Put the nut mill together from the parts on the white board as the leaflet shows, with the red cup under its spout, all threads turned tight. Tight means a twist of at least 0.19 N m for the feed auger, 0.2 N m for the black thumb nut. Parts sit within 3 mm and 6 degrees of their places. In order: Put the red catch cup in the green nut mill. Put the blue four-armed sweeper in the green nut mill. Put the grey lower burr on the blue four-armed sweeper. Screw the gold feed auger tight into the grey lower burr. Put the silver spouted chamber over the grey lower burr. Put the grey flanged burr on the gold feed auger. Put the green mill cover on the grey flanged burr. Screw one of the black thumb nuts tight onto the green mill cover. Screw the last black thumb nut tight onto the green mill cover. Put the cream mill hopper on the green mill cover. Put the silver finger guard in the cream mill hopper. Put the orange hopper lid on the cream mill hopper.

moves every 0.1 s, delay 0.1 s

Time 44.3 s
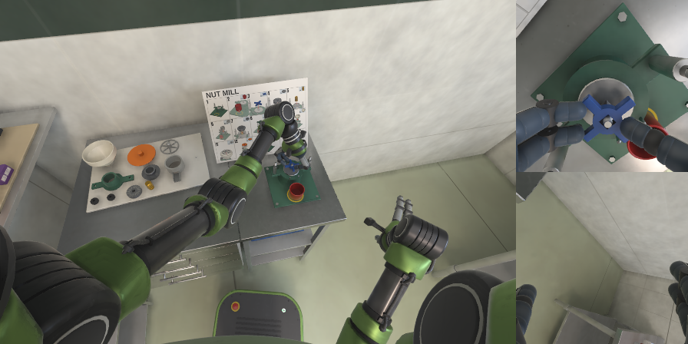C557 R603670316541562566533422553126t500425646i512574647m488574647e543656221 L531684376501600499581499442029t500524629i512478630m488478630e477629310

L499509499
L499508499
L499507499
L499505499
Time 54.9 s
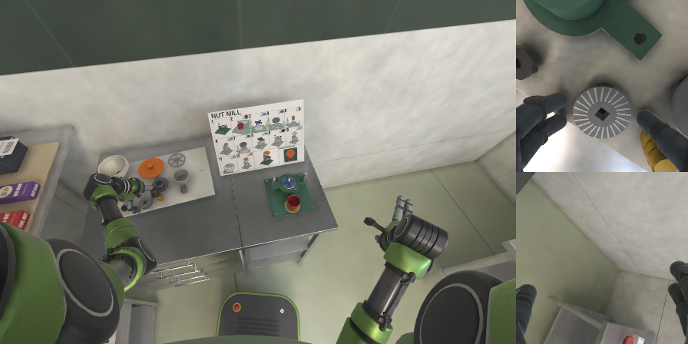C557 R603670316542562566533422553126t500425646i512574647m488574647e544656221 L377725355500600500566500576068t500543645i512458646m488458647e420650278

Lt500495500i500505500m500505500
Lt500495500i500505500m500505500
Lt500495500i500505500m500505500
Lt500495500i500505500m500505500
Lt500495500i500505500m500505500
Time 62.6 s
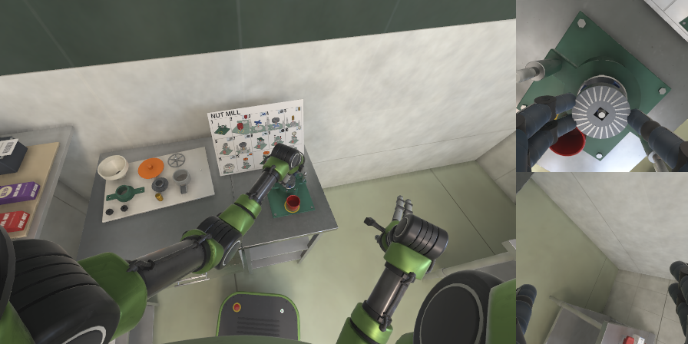C557 R603670316541562566533422553126t500425646i512574647m488574647e543656221 L532707376498600501570500571048t500533645i512467647m488469646e474644290

L499505499
hold
L499500499
hold
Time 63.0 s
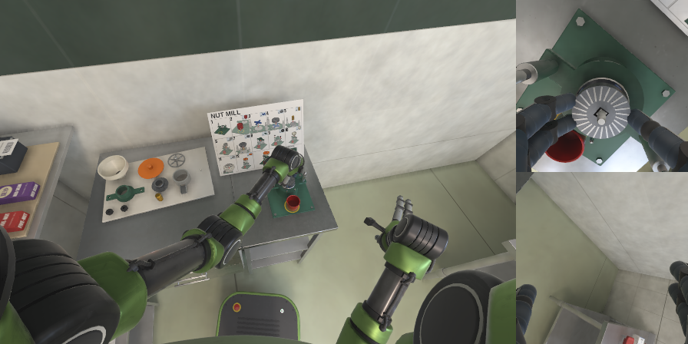C557 R603670316541562566533422553126t500425646i512574647m488574647e543656221 L532709376498600501570501571048t500533645i512467647m488469646e474644290

hold
Lt500493498i500507498m500506499
Lt500497500i500502500m500502500
Lt500501500i500499500m500499500
Lt500502500i500498500m500498500
Lt500503500i500497500m500497500
L499500499t500504500i500496500m500496500
Lt500506500i500495500m500494500
hold
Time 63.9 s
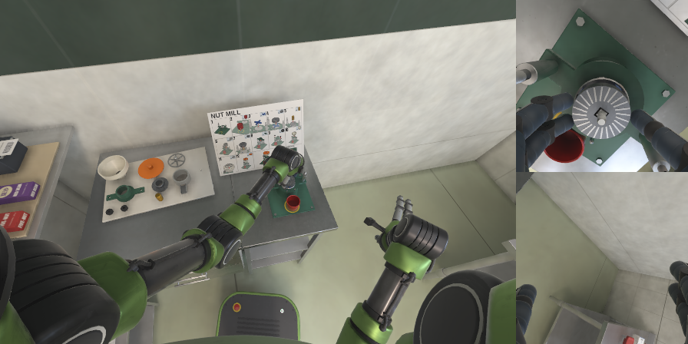C557 R603670316541562566533422553126t500425646i512574647m488574647e543656221 L532709376498600501570501571057t500537645i512463647m488465647e474644291

Lt500503500m500496500
hold
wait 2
L499495499
L499490499
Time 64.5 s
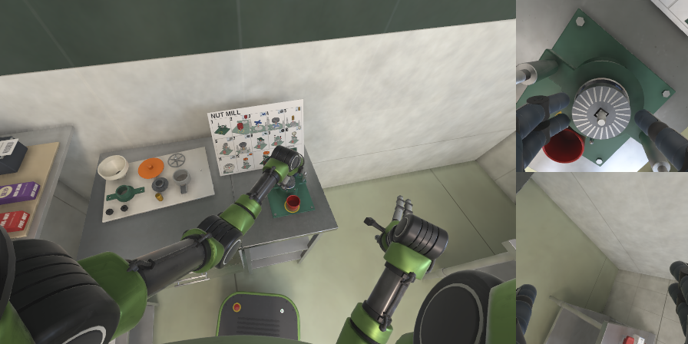C557 R603670316541562566533422553126t500425646i512574647m488574647e543656221 L533709376498600501570501571064t500541645i512460647m488460647e474644291

L499486499
L498485497t500496500i500504500m500504500
L494484486500501500500t500488500i500512500m500512500
L488485474500502500500t500488500i500512500m500512500
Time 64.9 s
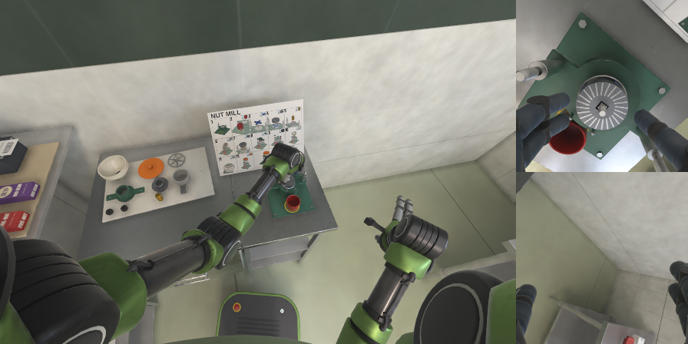C557 R603670316541562566533422553126t500425646i512574647m488574647e543656221 L532705375498600501570501571061t500539645i512462647m488462647e474645290

L478485462500503500500t500498500i500502500m500502500
L466485458500504500500t500494499i500505499m500505499
L454488461499504500500t500498500i500502500m500502500
L445492468499504500500t500493499i500506499m500505499
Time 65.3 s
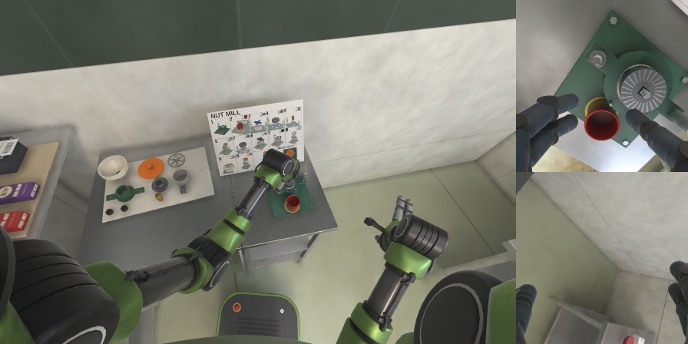C557 R603670316541562566533422553126t500425646i512574647m488574647e543656221 L524700363498600502573500568044t500530645i512470647m488470646e466651279

L438497478t500499500i500502500m500502500
L435500486499502500500t500497500i500502500m500502500
L434503494t500501500i500500501m500500501
L434504498
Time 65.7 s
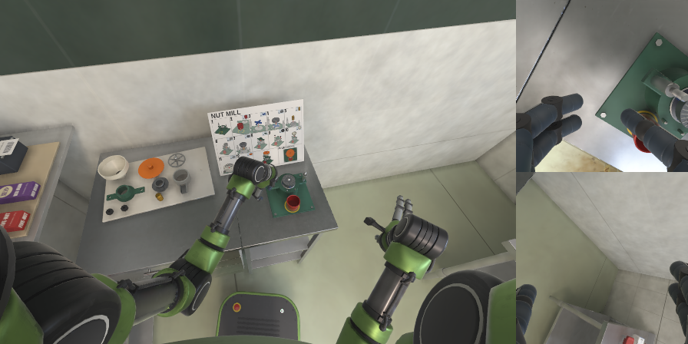C557 R603670316541562566533422553126t500425646i512574647m488574647e544656222 L503698355499600501575500566037t500527645i512473646m488473646e455657267

L433505501t500502500
L434505503
L434505503
L434505504i500500499
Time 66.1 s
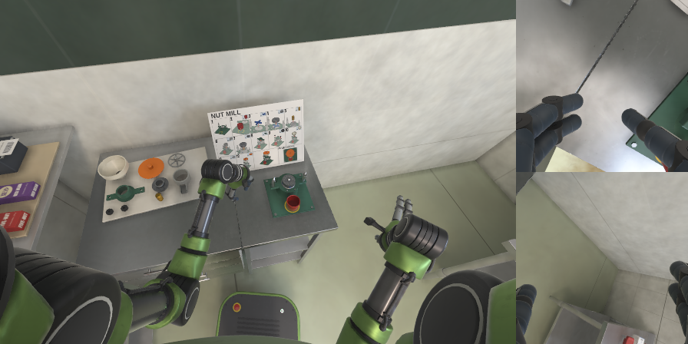C557 R603670316541562566533422553126t500425646i512574647m488574647e544656222 L479700356499600501576500565038t500528645i512473647m488473647e449658261

L434505504
L434505504500499500500
L434505504
L434505504
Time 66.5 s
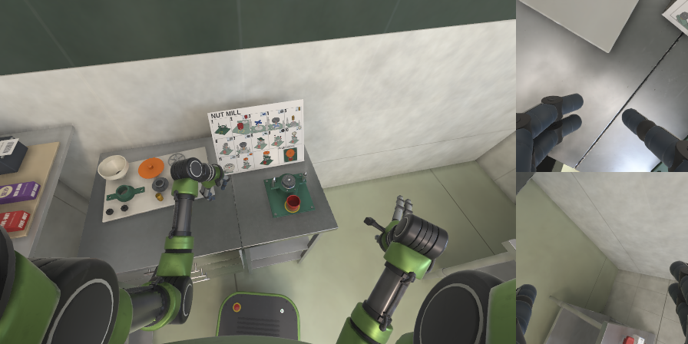C557 R603670316541562566533422553126t500425646i512574647m488574647e544656222 L455702357500600501575500566038t500528645i512473646m488473647e446659259

L434505504
L435506504
L435505504
L435506504
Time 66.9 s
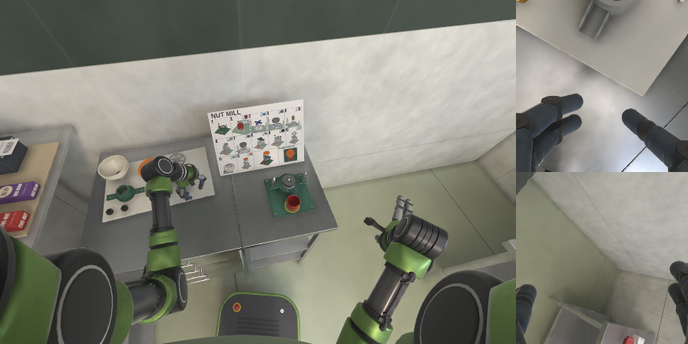C557 R603670316541562566533422553126t500425646i512574647m488574647e544656222 L432705359500600501575499566039t500528645i512473646m488473647e442658263

L434506504
L435507504499499500500
L440508504
L445509503
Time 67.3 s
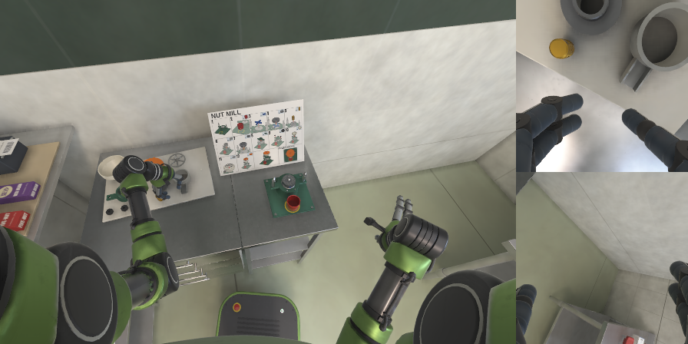C557 R603670316541562566533422553126t500425646i512574647m488574647e544656222 L408707360500600501575499567039t500528645i512473646m488473647e435656270

L455510502
L464509501
L479505501
L491502500
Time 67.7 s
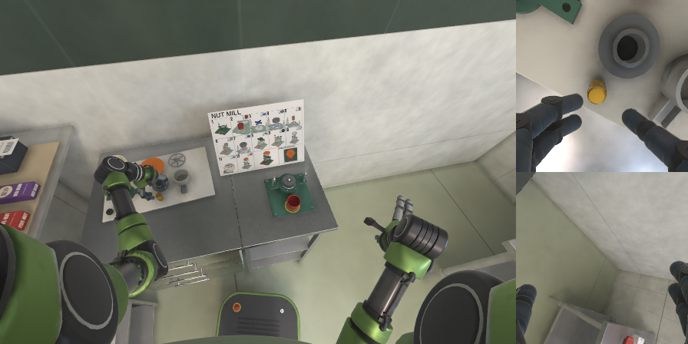C557 R603670316542562566533422553126t500425646i512574647m488574647e544656221 L393711361500600500574500567039t500528645i512473646m488473647e428653277

hold
hold
hold
hold
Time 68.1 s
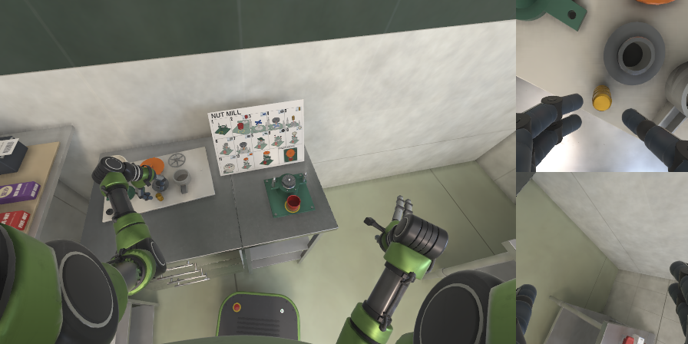C557 R603670316542562566533422553126t500425646i512574647m488574647e544656221 L391711361500600500575500567039t500528645i512473646m488473647e426652278

hold
L501499499
L502499499
hold
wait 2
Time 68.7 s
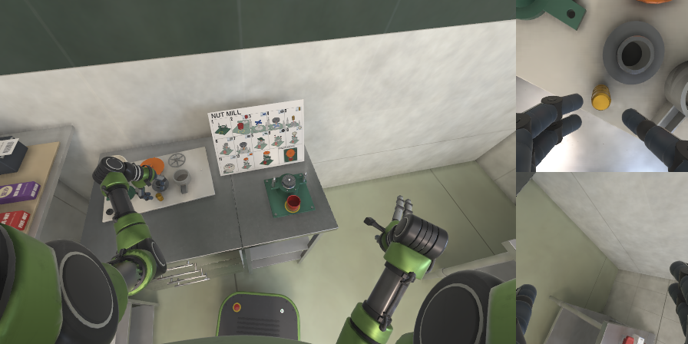C557 R603670316542562566533422553126t500425646i512574647m488574647e544656221 L392711361500600500574500567039t500528645i512473646m488473647e427652278

L501507498
L501516498
L501521497
L500520498
L500515499
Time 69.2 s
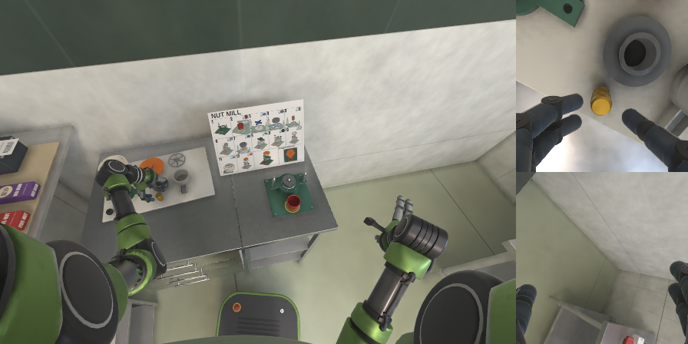C557 R603670316542562566533422553126t500425646i512574647m488574647e544656221 L392716361500600500574500567039t500528645i512473646m488473647e426652278

L500510499
hold
L501501499
hold
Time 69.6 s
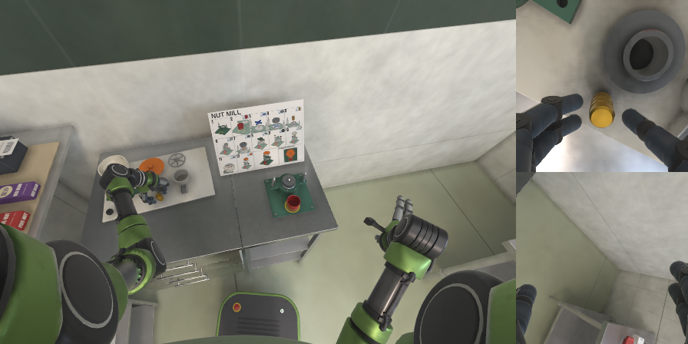C557 R603670316542562566533422553126t500425646i512574647m488574647e544656221 L392721361500600500574500567039t500528645i512473646m488473647e426652278

Lt500496500i500504500m500506499
hold
Li500504501m500506500
Lt500496500i500504500m500505500
Li500505500m500504500
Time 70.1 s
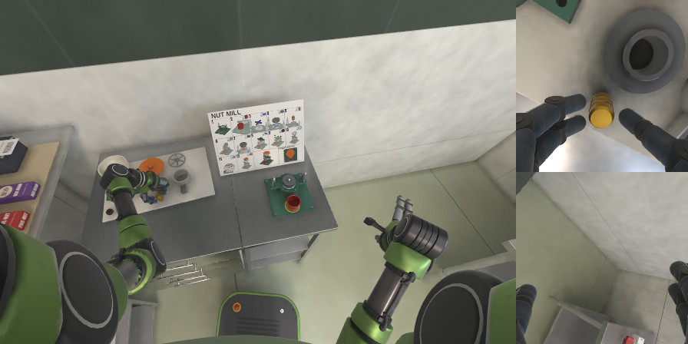C557 R603670316542562566533422553126t500425646i512574647m488574647e544656221 L392721361500600500574500567031t500525645i512477646m488478646e426652278

Lt500496501i500506500m500505500
Lt500496501i500505500m500505500
Lt500496500i500505500m500505500
Lt500495500i500505500m500505500
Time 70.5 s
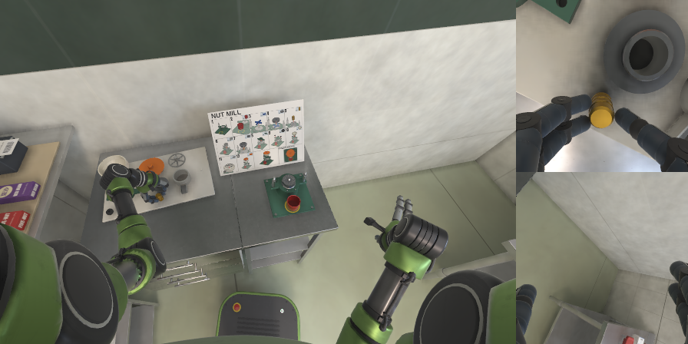C557 R603670316542562566533422553126t500425646i512574647m488574647e544656221 L392721361500600500574500567021t500521646i512482647m488483647e426652278

Lt500494500i500505500m500505500
Lt500499500i500500499m500505500
Lt500497499i500503499m500502499
Lt500491496i500508497m500506497
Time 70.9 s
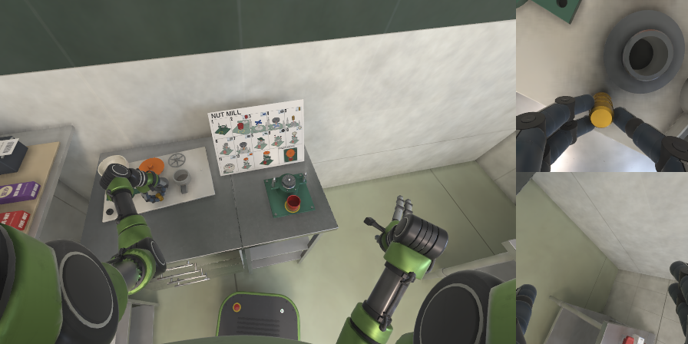C557 R603670316542562566533422553126t500425646i512574647m488574647e544656221 L392721361500600500574500567016t500518646i512484647m488487647e426652278

Lt500486494i500512496m500509496
Lt500489496i500510497m500507497
L500497499m500507497
L500493499t500490496
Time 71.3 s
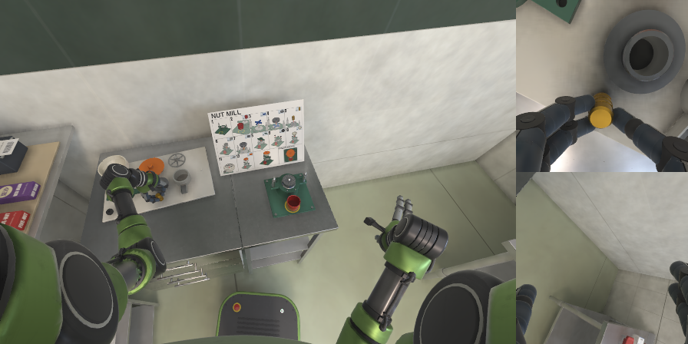C557 R603670316542562566533422553126t500425646i512574647m488574647e544656221 L392721361500600500574500567013t500516645i512485647m488488646e426652278

L500488499t500489496i500510496m500508497
L501484499
L501481498i500511496
L501484499t500487495i500512495m500509496
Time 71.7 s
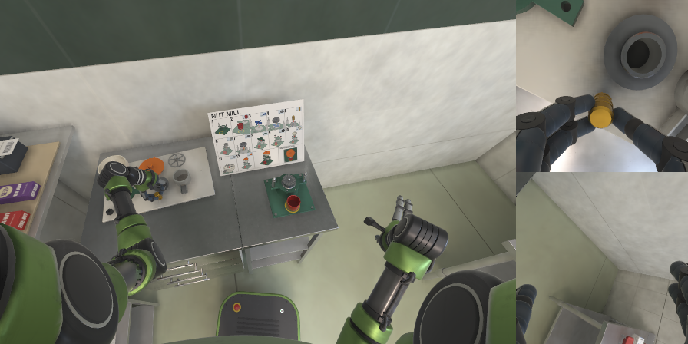C557 R603670316542562566533422553126t500425646i512574647m488574647e544656221 L392717361500600500574500567013t500516645i512485647m488488646e426652278

L501490499t500486494i500513495m500510496
hold
Lm500510496
hold
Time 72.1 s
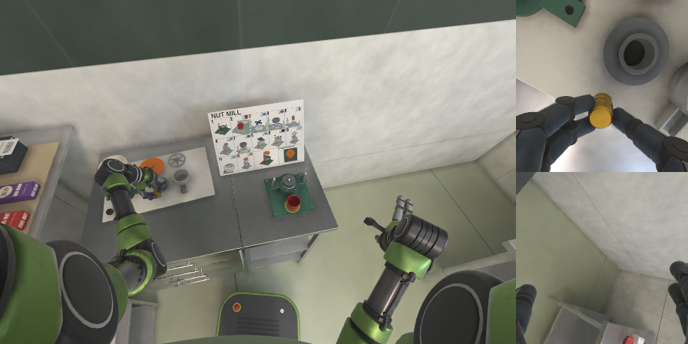C557 R603670316542562566533422553126t500425646i512574647m488574647e544656221 L392714361500600500574500567013t500516645i512485647m488488646e427652277

hold
L512494500
L526490501
L541486504
L551485506
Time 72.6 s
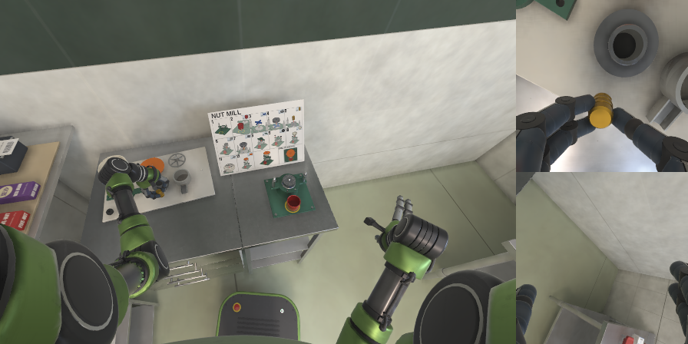C557 R603670316542562566533422553126t500425646i512574647m488574647e544656221 L397712362500600500575500567013t500516645i512485647m488488646e429653276

L559484508
L562484509500500501500
L564484510
L564485511
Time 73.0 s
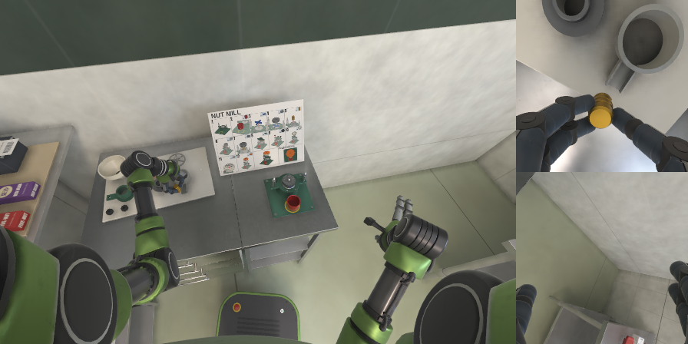C557 R603670316542562566533422553126t500425646i512574647m488574647e544656221 L417707365499600500575501567013t500516645i512485647m488488646e436655273

L564485511
L564485511500500500500
L564486511
L564486511
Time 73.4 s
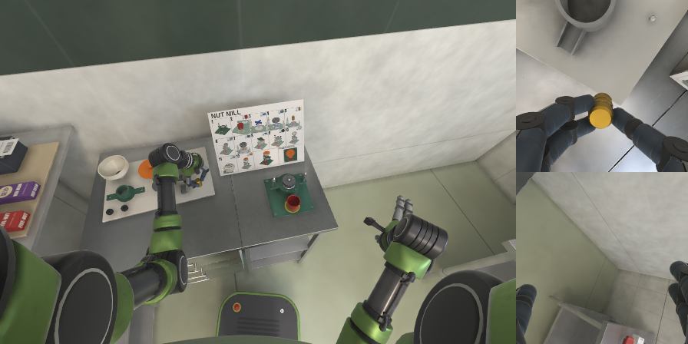C557 R603670316542562566533422553126t500425646i512574647m488574647e544656221 L440702370498600499574502567013t500516645i512485647m488488646e442656273

L564486511
L565486511500500500500
L565487511
L564487511
